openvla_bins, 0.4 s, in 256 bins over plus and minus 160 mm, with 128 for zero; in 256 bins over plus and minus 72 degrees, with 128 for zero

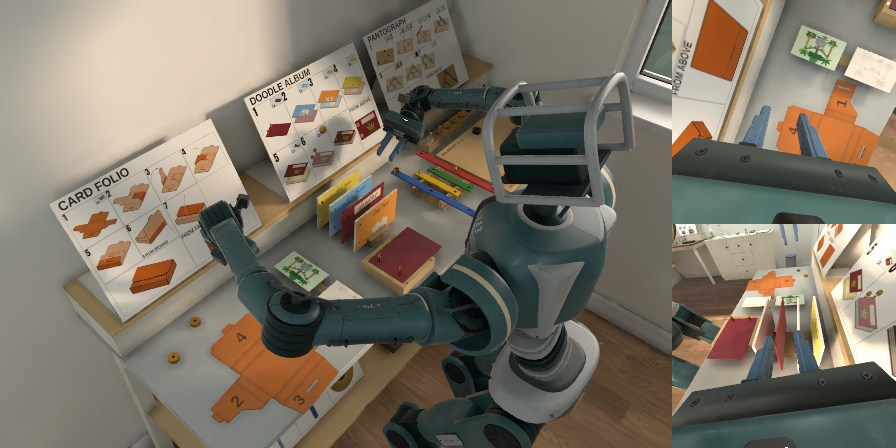R 139 -195 1607, -53 80 -29, -84 -45 31, 28. L -215 80 1295, 4 42 91, 84 47 -26, 38. Base. Camera 1156, 1 -72 -69

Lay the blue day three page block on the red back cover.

111 159 165 113 138 136 64 81 163 144 134 105 94 88 128 128 128
